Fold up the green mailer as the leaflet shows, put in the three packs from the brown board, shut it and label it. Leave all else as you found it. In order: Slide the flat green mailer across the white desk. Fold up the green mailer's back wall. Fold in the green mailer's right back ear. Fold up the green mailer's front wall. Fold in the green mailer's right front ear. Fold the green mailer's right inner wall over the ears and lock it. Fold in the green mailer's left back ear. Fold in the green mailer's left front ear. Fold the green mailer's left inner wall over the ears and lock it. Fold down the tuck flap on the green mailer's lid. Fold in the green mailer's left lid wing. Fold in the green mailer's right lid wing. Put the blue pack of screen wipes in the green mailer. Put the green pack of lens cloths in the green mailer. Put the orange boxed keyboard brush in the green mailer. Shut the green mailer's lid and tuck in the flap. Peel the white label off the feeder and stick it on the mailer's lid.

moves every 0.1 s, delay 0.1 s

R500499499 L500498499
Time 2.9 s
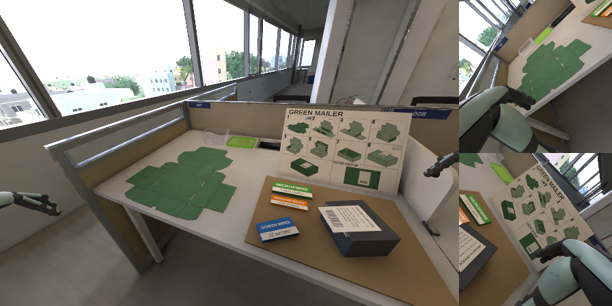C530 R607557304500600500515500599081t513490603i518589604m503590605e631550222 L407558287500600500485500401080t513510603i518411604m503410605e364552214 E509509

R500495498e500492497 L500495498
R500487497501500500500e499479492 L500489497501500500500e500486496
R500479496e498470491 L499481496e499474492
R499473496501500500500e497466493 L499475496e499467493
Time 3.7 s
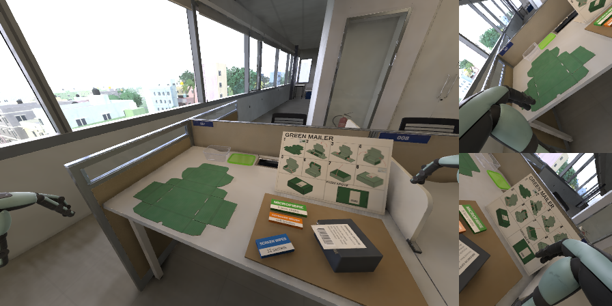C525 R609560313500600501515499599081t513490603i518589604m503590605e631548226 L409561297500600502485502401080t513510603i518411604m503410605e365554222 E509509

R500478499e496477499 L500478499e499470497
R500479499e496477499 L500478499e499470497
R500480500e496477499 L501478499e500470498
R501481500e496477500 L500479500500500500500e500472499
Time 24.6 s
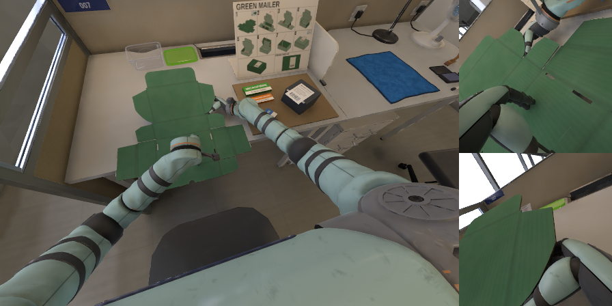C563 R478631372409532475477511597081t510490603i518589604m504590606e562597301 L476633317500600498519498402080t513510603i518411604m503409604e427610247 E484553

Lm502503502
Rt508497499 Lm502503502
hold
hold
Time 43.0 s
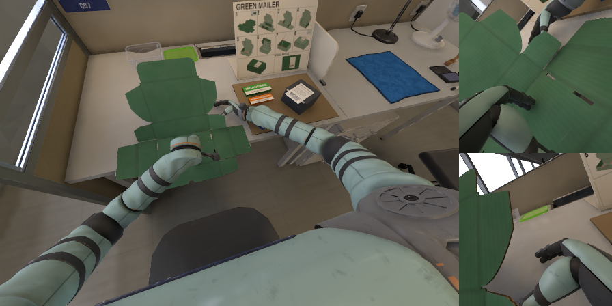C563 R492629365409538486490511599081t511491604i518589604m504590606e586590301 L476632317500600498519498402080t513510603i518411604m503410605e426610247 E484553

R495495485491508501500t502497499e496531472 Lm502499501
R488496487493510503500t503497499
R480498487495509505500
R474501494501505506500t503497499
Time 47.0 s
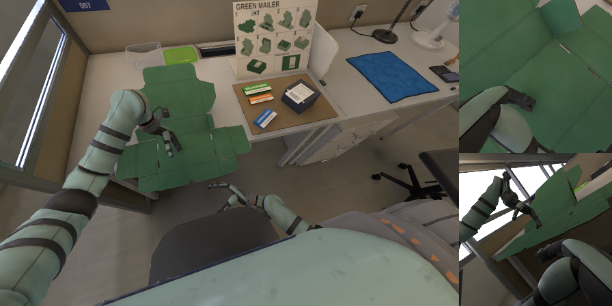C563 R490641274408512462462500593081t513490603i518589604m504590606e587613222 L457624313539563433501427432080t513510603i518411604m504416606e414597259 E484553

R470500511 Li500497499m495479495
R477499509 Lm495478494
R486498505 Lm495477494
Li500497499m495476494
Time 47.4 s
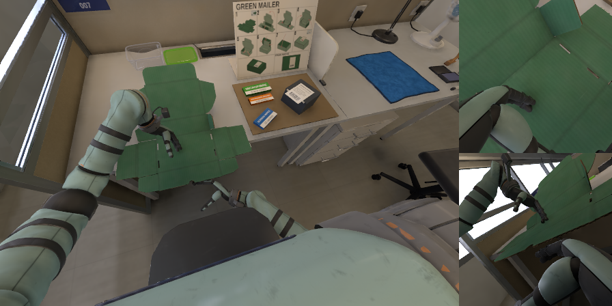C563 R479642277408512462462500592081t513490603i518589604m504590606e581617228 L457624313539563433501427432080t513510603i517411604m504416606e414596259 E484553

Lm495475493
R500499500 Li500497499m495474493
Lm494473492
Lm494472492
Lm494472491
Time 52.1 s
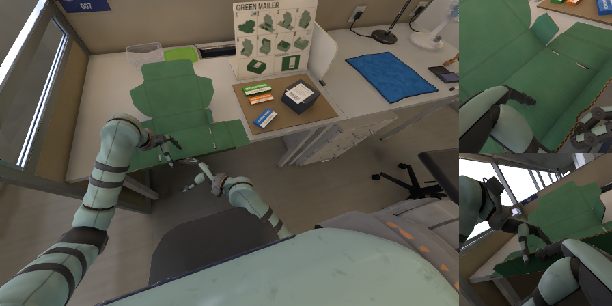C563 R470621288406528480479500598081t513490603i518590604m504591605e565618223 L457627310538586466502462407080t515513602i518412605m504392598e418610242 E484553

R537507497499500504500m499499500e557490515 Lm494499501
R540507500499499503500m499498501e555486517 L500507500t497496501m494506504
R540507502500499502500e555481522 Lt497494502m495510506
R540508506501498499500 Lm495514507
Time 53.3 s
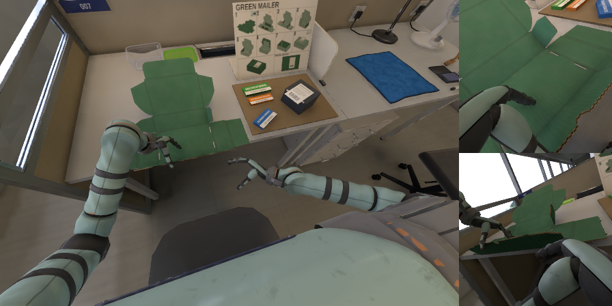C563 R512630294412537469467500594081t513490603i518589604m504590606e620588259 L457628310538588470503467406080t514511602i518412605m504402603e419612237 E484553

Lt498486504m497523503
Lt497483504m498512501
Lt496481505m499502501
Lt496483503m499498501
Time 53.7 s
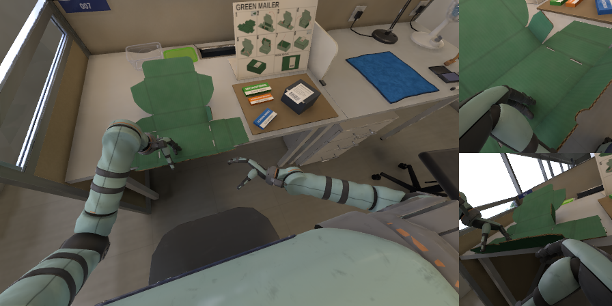C563 R512630294412537469467500594081t513490603i518589604m504590606e620588259 L457629309538586467502463407076t514510604i518412605m501430606e419612237 E484553

Lm499494501
Lm499491501
Lm499488500
Lm499485500
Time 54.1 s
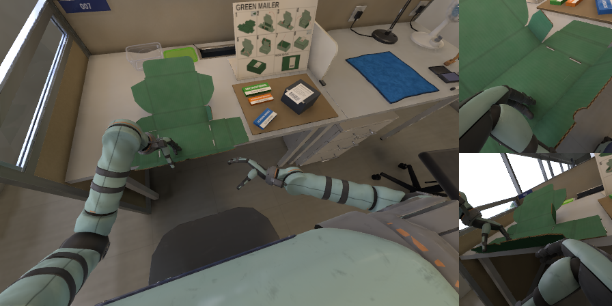C563 R512630294412537469467500594081t513490603i518589604m504590606e620588259 L457629309538586467502463407072t513506604i518412605m501428606e419612238 E484553

Lt497490502m499482500
Lm500479499
Lt497492501m500476498
Lt498493501m501474497
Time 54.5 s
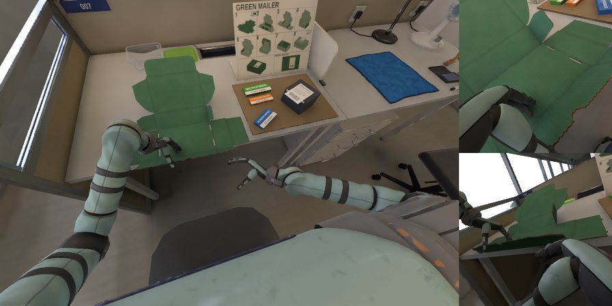C563 R512630294412537469467500594081t513490603i518589604m504590606e620588259 L457629309538586467502463407072t512503605i518412605m502424606e419612238 E484553

Lt498496500m501472495
Lt498499500m501471495
Lt498501499m500470493
Lt499504499m499470493
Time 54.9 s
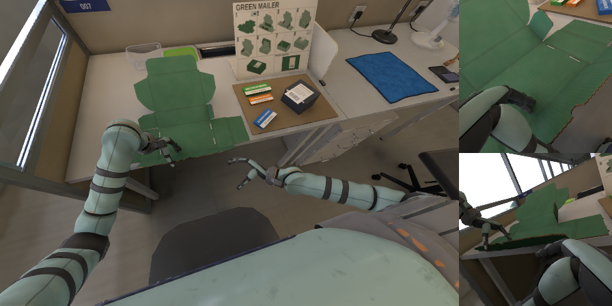C563 R512630294412537469467500594081t513490603i518589604m504590606e620588259 L457628309538587467503464407071t511500605i518412605m505419605e419612238 E484553

Lt501508498m499469492
Lt502509498m498470492
hold
hold
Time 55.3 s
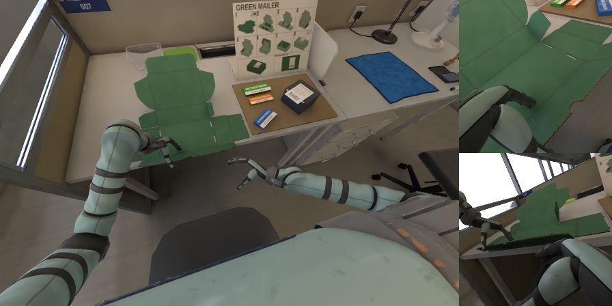C563 R511630294412537469467500594081t513490603i518589604m504590606e620588260 L457628309538587468502465406080t512508603i518412605m508406603e418612238 E484553

Lt501502500m494481494
Lm492485495
Lm491487496
Lm490489497
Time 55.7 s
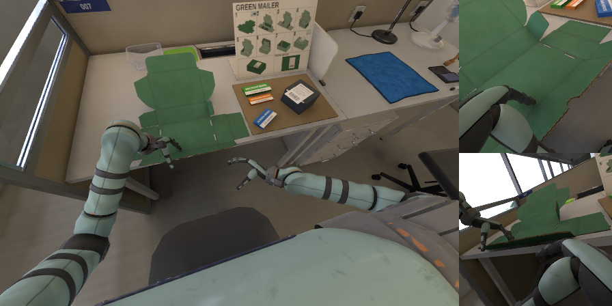C563 R511630294412537469467500594081t513490603i518589604m504590606e620588260 L457628309538587469502466406080t513510603i518412605m508402603e419612237 E484553

R501501494 L501504498m490491498
R504504483 L502497494m490492499
R501505477 L507495490m491495500
R493504477500499502500 L514496485497499500500m493501501
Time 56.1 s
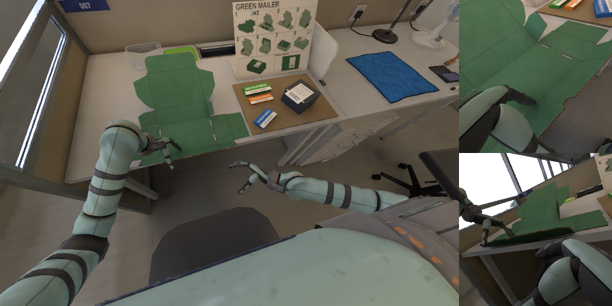C563 R513631289412537469467500594081t513490603i518589604m504590606e621588256 L458627307538587468502464407080t513510603i518412605m502395602e418612236 E484553

R481504482499499505500 L516498481m497507503
R468504489498499507500 L512499481499499499500m498510503
R460503494497498508500 L507499483m499510502e504505489
R457503496497498508500 L504499483m500510502
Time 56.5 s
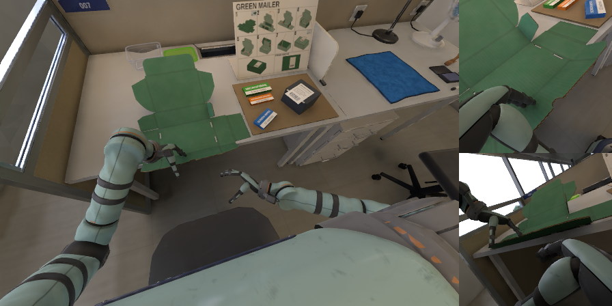C563 R503633282410529467466500594081t513490603i518589604m504590606e616595252 L464626300539586467504463407080t513510603i518412605m497400604e419613233 E484553

R456503496497499507500 L504500484m502508502
R457503496497499507500 L504500485m502508502
R463502496497499507500 L503499488m503507501
R473502497498499505500 L502499494m503506500
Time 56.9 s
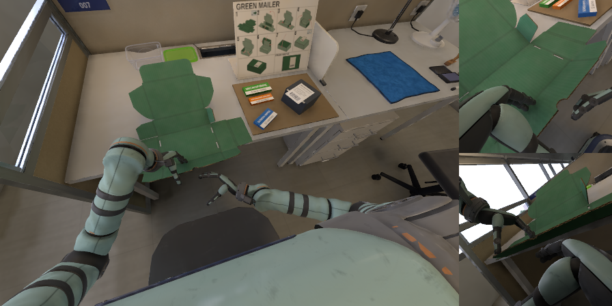C563 R484634281408516464464500593081t513490603i518589604m504590606e602607256 L466626294539586467503463407080t513510603i518412605m498409606e420615228 E484553

R484501499499499503500 L499497502494500500500m503504500
R494500499 L496491511486500500500m503500500
L493488519479501500500m503498500
L491487523476501499500m502497500
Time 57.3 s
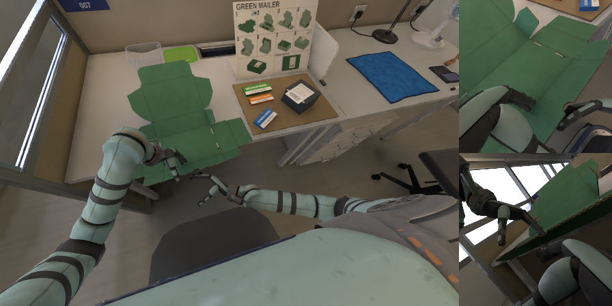C563 R478635280408512463463500593081t513490603i518589604m504590606e595611260 L465624296539580455503450413080t513510603i518412605m502413606e417612235 E484553

L489489527479499499500e488468546
L489494529486499500500e501477535
L491499525492500500500
L493501519496500500500
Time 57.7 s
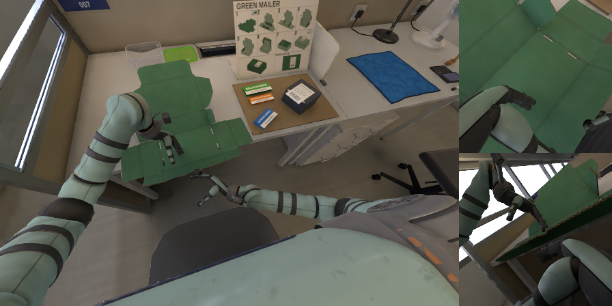C563 R478635280408512463463500593081t513490603i518589604m504590606e595611259 L460620308540563434502427432080t513510603i518412605m504410606e412597256 E484553

L496500511498500500500
hold
hold
L500499499
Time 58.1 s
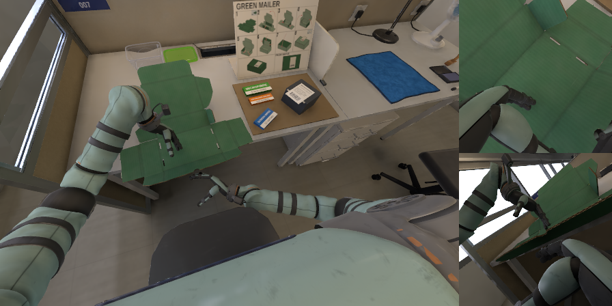C563 R478635280408512463463500593081t513490603i518589604m504590606e595611259 L459621311540562432502426433080t513510603i518412605m504410606e413595259 E484553

hold
L502502500500498500500
L504507502500495500500
R502495502501500499500 L506510502500494500500
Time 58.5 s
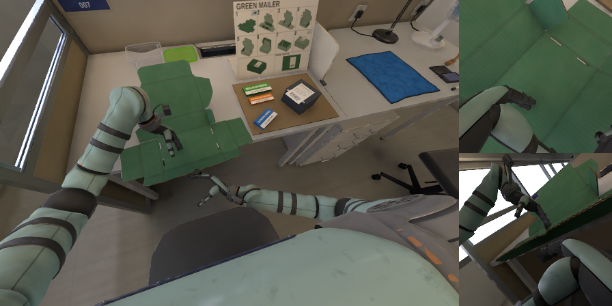C563 R478635280408512463463500593081t513490603i518589604m504590606e595611259 L460622312542562434505426433080t513510603i518412605m504410606e415596259 E484553

R505488507501499498500 L506510502500494500500
R503483509501499497500 L504507501500495500500
R498481508502501496500 L503505499m500493500
R494481508502503496500 Lm500490499
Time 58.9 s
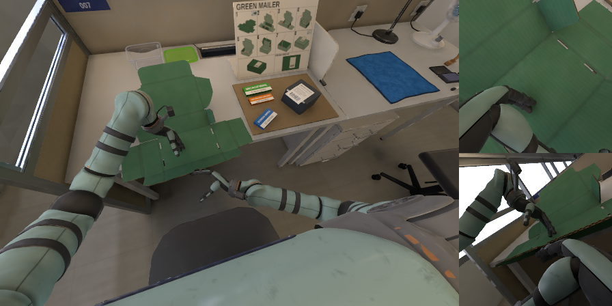C563 R478629283409517463462500593081t513490603i517589604m504590606e595612253 L461625314546563438510426433080t513510603i518414605m503418606e416598258 E484553

R491483509502505496500 Li500496499m500488499
R489485512502505495500 Lm500487498
R491487515501503495500i501501500 Li500495498m501485497
R492489518501501495500 Lm501484497
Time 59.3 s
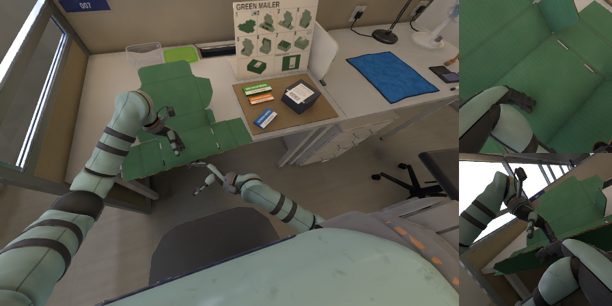C563 R475623289408524468468501595081t513490603i518589604m503588606e583618240 L461625314546563438510427432080t513510603i518413605m503417606e417598259 E484553

R492490520502501495500m501501499 Lm501483497
R492494519503500495500m501503498 L502504498i500495499m501482497
R493497517503500495500m502506498 Lm501481496
R495498513m502508498 Lm501480496
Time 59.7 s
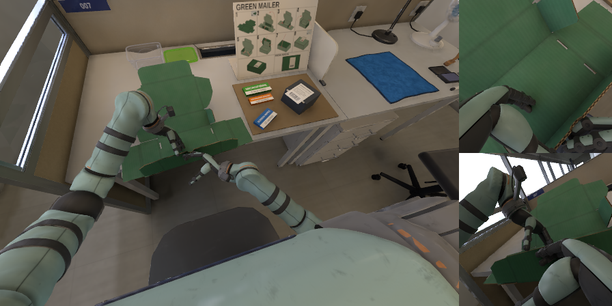C563 R472621296410531469468501595081t513490603i518590604m503584606e577619243 L461625314546564438510427432080t513510603i518412604m503416606e417598259 E484553

R498499507501500499500m501509498 Lm501479495
Rm501510498 Lm501478495
Li500495498m501477494
Rm500509498 Lm501476494
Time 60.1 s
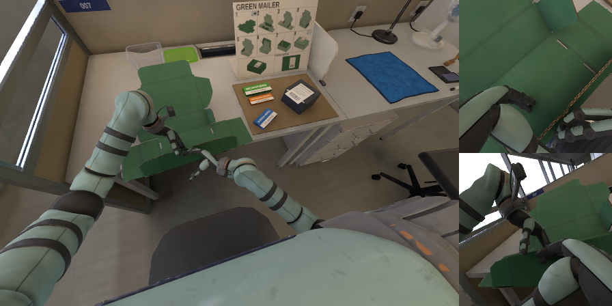C563 R471621298411533470468500595081t513490603i518590604m505588605e575620245 L461625314546563438510427433080t513510603i518411604m503416606e417598259 E484553

Rm499508498 Lm501475493
Lm502474493
Lm502473492
R500499501m498506499
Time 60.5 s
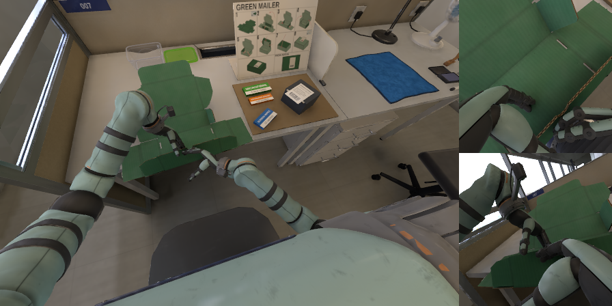C563 R471621298411533470468500595081t513490603i518590604m504592605e575620246 L461624314546563438510427433080t513510603i518410604m503415605e416598259 E484553

Rm498505499 Lm502472491
Lm502471491
Lm502470491
Rm499503499 Li500497499m501470490
Lm501469490
Rm499502499 Li500498499m501469489
L502507497505501500500m501468489e507513489
Rm499502499 L503510492516501501500e510526471
L502511489522500502500i500499500m501468488e511531461
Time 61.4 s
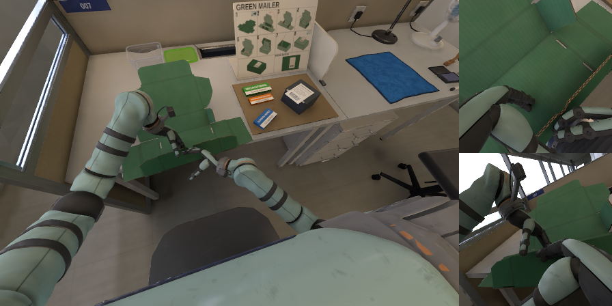C563 R471621298411533470468500595081t513490603i518590604m504592605e575620245 L461625314545569443511432427080t513510603i518408603m504415606e418603254 E484553

Rm498501500 L502512489521500502500i500502501m501467488e512528461
R503500496499500501500m498500500 L502511492513501501500i500503501m499470488e509519471
R510501489498499504500m499500500 L501510496504501499500m499475490
R519503487498499505500 Lm494483493
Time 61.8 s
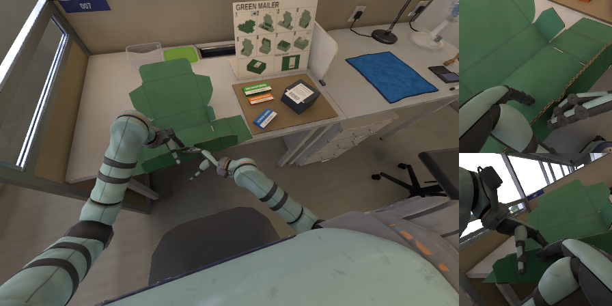C563 R472621297410532470468500595081t513490603i518590604m502591605e578619244 L462627311542584466513457411080t513510603i518410604m509399601e421611243 E484553

R527503490498500505500m500499500
R532504495498500505500 Lm491488496
R534505500498499504500m501499500 L501507501m490490497
R535506503499499503500 Lm490493498
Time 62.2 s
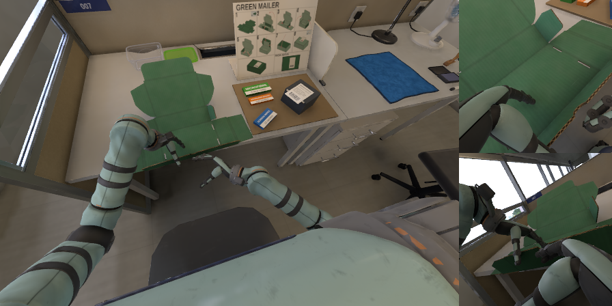C563 R484623293408525469468500595081t513490603i518590604m502590605e596612247 L462627311543584467512458410080t513511603i518411604m509397601e421611242 E484553

R535506505499499503500 Lm490496500
R535507509500498500500 Lm490498501
R536508516502496495500 Lt499499500m490500502
R535506520503494492500 Lm491502502
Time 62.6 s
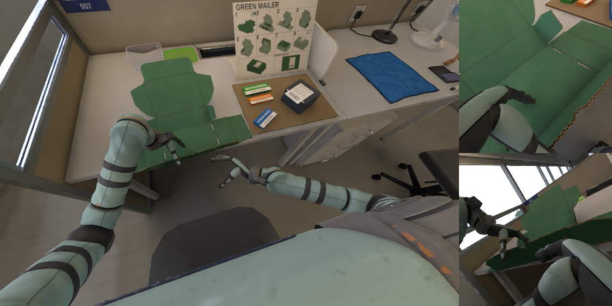C563 R498625295408523467466500594081t513490603i518590604m503590605e611597265 L462627311542584467512459410080t513511603i518411604m507399602e421611242 E484553

R533505520503493492500 Lm491504503
R528504517502494493500 Lm491505503
R521503512502495494500 Lm490507503
R513502506501497496500 Lm490508503
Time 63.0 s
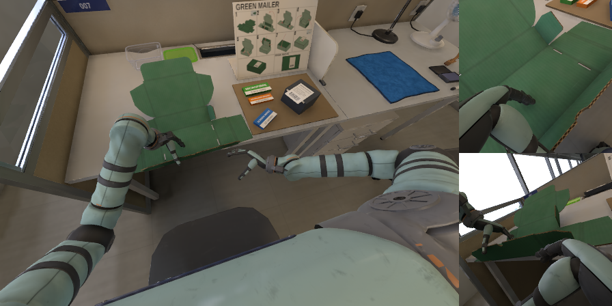C563 R514629303415535461458500591081t513490603i518590604m503590605e617571286 L462627312542585467512459410080t513511603i518411604m506401603e421611242 E484553

R504500502 Lm490510504
Lt500498501m490512504
Lt500497501m490513504
Lt500496501m490515504
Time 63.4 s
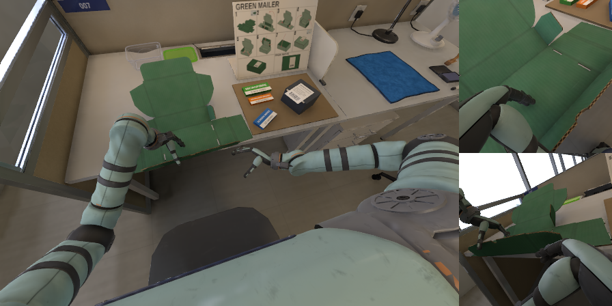C563 R516630304416537460457500590081t513490603i518590604m503590605e617569287 L462626311542585467512459409080t513511603i518411604m505402603e421611241 E484553

Lm490517504
Lt500495501m490518504
R498498499 Lm490520504
Lt501495501m492518503
R498499499 Lm494513502
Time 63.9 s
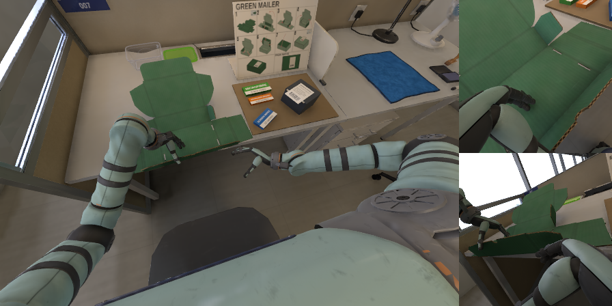C563 R516629304416537460457500590081t513490603i518590604m503590605e617569287 L462627311542584467512459410080t513509603i518411604m501414606e421611241 E484553

Lt500495502m495506501
Lt499494502m496499501
Lm497494500
Lt498491502m498491500
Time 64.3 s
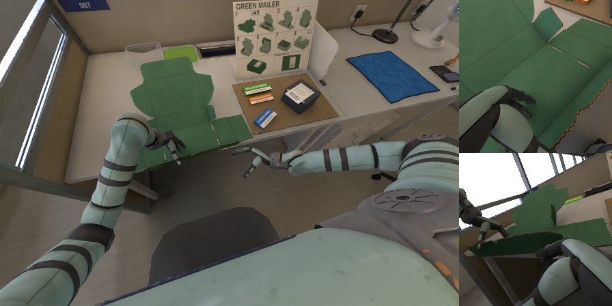C563 R516630304416537460457500590081t513490603i518590604m503590605e617569287 L462627311543583465512456411080t514511603i518411604m497424607e421611242 E484553

Lt498491502m499489500
Lt498491502m500486499
Lm500484499
Lm501481498
Lt497492502m501479498
Lm502477497
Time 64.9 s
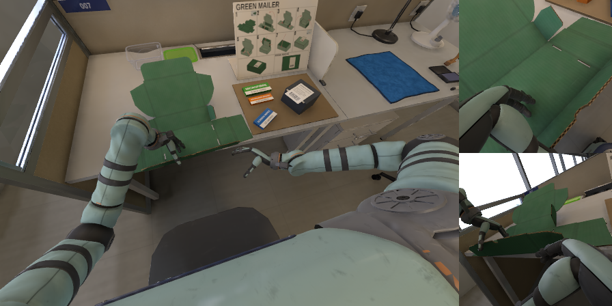C563 R516630304416537460457500590081t513490603i518590604m503590605e617569287 L462627311543583464512456411079t514508604i518411604m499423606e421611243 E484553

Lt497492501m502475496
Lm503473495
Lt496493501m503472494
Lt496496500m504471493
Lt496498500m505470493
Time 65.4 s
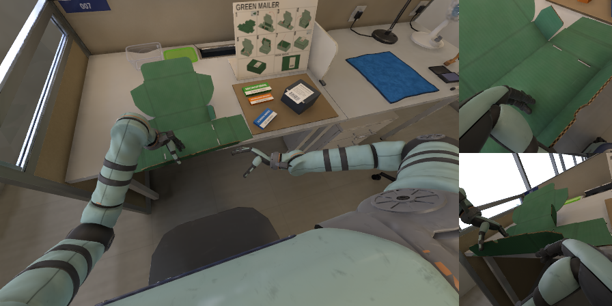C563 R516630305416537460457500590081t513490603i518590604m503590605e617570287 L462627311542583464513456411079t514506604i518411604m502418606e421611243 E484553

Lt497499499m504471492
Lm502471492
Lm501471491
hold
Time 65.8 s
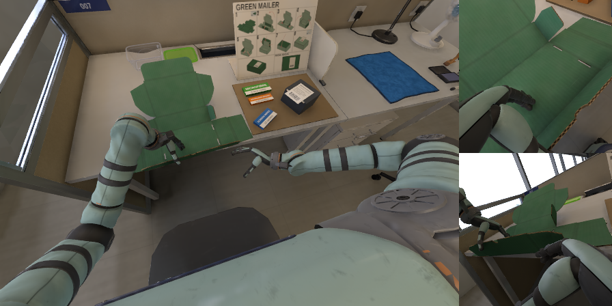C563 R516630305416537460457500590081t513490603i518590604m503590605e617570287 L462627311542584465513456411080t511505603i518411604m506414605e421611243 E484553

Lt499500500
Lt500501500
Lm499471490
Lt501500500
Lm498471490
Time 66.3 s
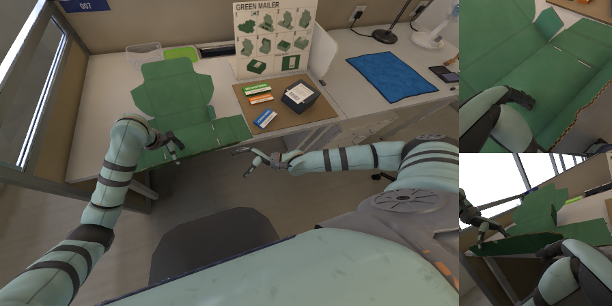C563 R516630305416537460457500590081t513490603i518590604m503590605e617570287 L461627311542584465513457411080t511506603i518411604m506413605e421611242 E484553

Lt501501500
Lt501504500m497472490
Lm496472490
hold
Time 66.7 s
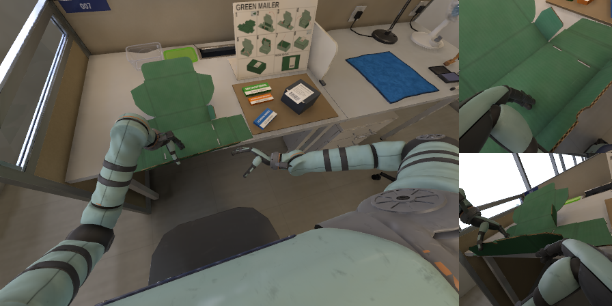C563 R516630305416537460457500590081t513490603i518590604m503590605e617570288 L462627311542584465513457411080t512508603i518411604m506412605e421611242 E484553

Lm495472490
L500507500m495472490
Lm494472490
hold
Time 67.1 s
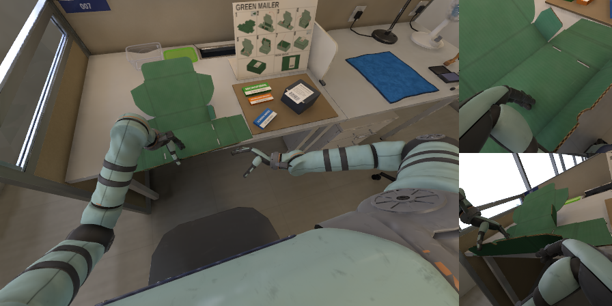C563 R516630305416537460457500590081t513490603i518590604m503590605e617570288 L462627311543584466512457411080t512510603i518411604m505412605e421611242 E484553

Lm494473490
Lm493473490
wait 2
Lm493473491
L498507500497500500500
Lm493474491
hold
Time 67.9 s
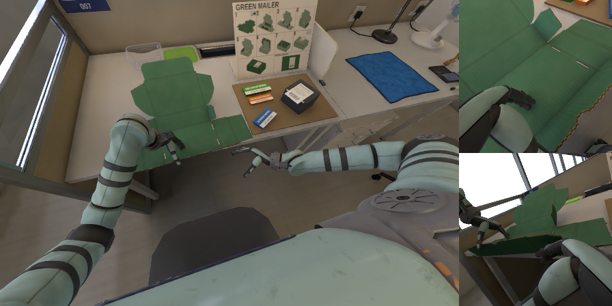C563 R516630305416537460457500590081t513490603i518590604m503590605e617570288 L462627311542584466512457410080t512510603i518411604m504411605e421611242 E484553

hold
hold
hold
hold
hold
hold
hold
hold
hold
Lm492475491
hold
hold
hold
L498508500
hold
hold
hold
Lm492475492
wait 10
Lm493475491
hold
hold
hold
hold
hold
hold
Lm493475492
Lt501500500
hold
Lt501499500
Lt500500501
hold
hold
hold
hold
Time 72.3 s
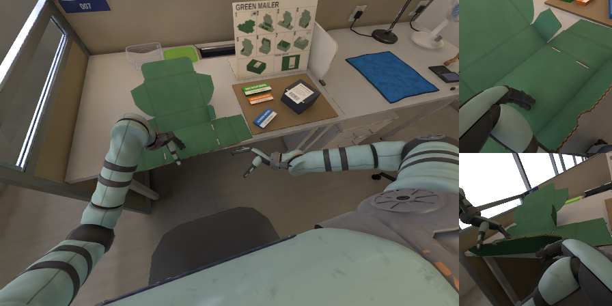C563 R516630305416537460457500590081t513490603i518590604m503590605e617570288 L462627311542584466512457410080t513510603i518411604m503411605e421611242 E484553

hold
hold
hold
hold
Lt499498500
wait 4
Lt500499500
Lt500498500
Lt500497501
Lt500497501
Lt500497501
Lt500496501
hold
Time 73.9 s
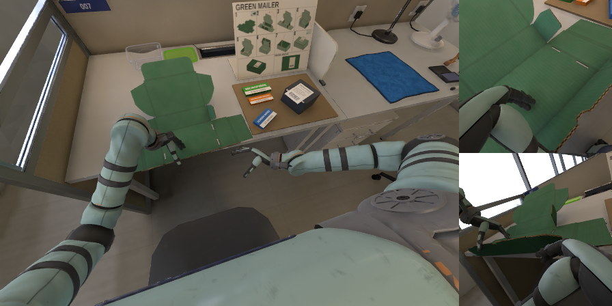C563 R516630305416537460457500590081t513490603i518590604m503590605e617570288 L462627311542584466512457410080t513508603i518411604m503411605e421611242 E484553

hold
Lt500498500
hold
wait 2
R497499500 Lt500499500
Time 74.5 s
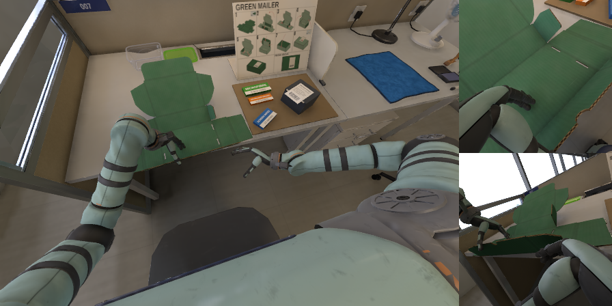C563 R516630305416537460457500590081t513490603i518590604m503590605e617570288 L462627311542584466512457410080t513507603i518411604m503411605e421611242 E484553

R488498497500501502500
R479497494499503504500
R473496492498504505500
R470496491497505505500
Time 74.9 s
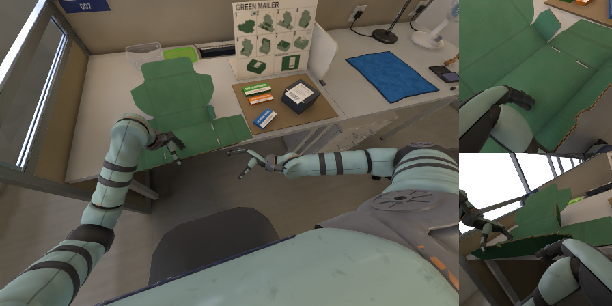C563 R510629303414533461459499591081t513490603i518590604m503590605e616575285 L462627311542584466512457410080t513507603i518411604m503411605e421611242 E484553

R469496491497505506500
R469496491498505506500
R469495492498505505500
R471493495498504504500
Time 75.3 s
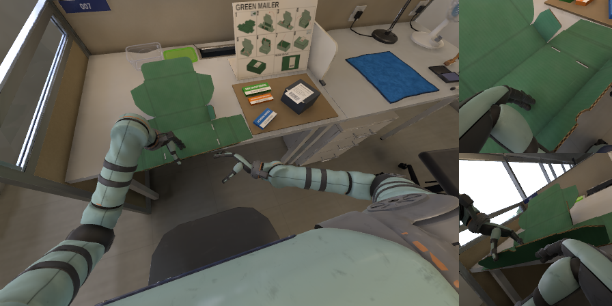C563 R496627298409524466465500594081t513490603i518590604m503590605e611593273 L462627311542584466512457410080t513507603i518411604m503411605e421611242 E484553

R478491503500503501500
R484490511501503497500
R489490517501502495500
R491492520501502495500 Lt499502500
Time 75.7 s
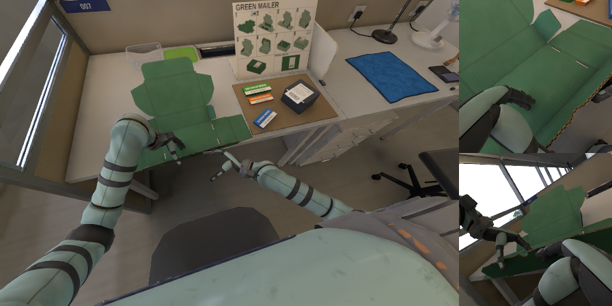C563 R488623300408524470469500595081t513490603i518590604m503589605e598611252 L462627311542584466512458410080t513506603i518411604m503411605e421611243 E484553

R492494519501501495500m501501500 Lt499504500
R493496516501500495500
R495497510 Lt500502500
R497499504501500499500m501503500
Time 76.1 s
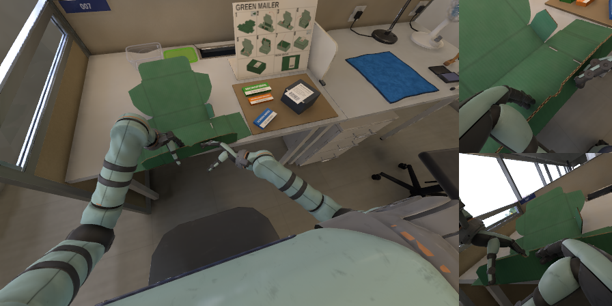C563 R485621307409531471470501595081t513490603i518590604m503587606e590614253 L462627311542584466512458410080t513510603i518411604m503408605e421611242 E484553

Rm501504500 Lm493479493
Rm501505499
Lm493480493
hold
Rm501505499 Lm493481494
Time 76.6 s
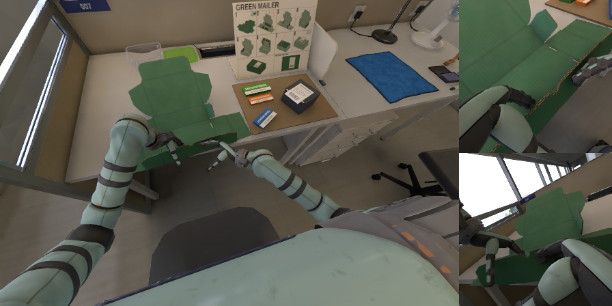C563 R485621307410532471470500595081t513490603i518590604m503588606e590614254 L462627311542584466512458410080t513510603i518411604m504408605e421611242 E484553

hold
Lm493482494
hold
Lm493482495
Lm493483495
Rm501505498
hold
